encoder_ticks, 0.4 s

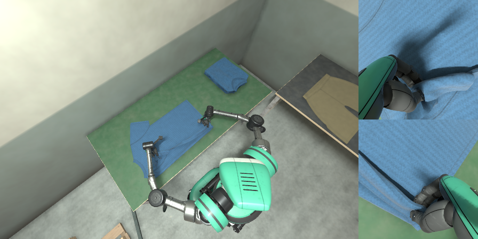R joints 70 51 -62 96 71 -94 39, 488 -235 45, -57 -1 -82, 82 0 -57, 1, tips 16 40 123, 21 56 125, 4 55 125, -12 51 122, -28 52 109. L joints 86 39 -78 70 77 -88 30, 569 229 47, -58 1 -82, -82 -1 58, 0, tips 17 -43 122, 22 -59 125, 4 -58 125, -12 -54 122, -28 -55 109. Torso joints 212. Base. Camera 192 253 1366, 34 -24 -91, -64 -76 -4
2844,2633,1345,3139,2854,977,2487,1,16,40,123,21,56,125,4,55,125,-12,51,122,-28,52,109,3024,2488,1162,2843,2928,1043,2389,0,17,-43,122,22,-59,125,4,-58,125,-12,-54,122,-28,-55,109,212,0,0,2048

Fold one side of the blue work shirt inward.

2843,2630,1345,3132,2857,976,2484,0,18,62,113,20,43,120,4,50,122,-12,50,122,-28,52,109,3029,2449,1163,2773,2924,1047,2359,0,18,-62,114,21,-46,120,5,-52,122,-12,-55,122,-28,-55,109,212,0,0,2048
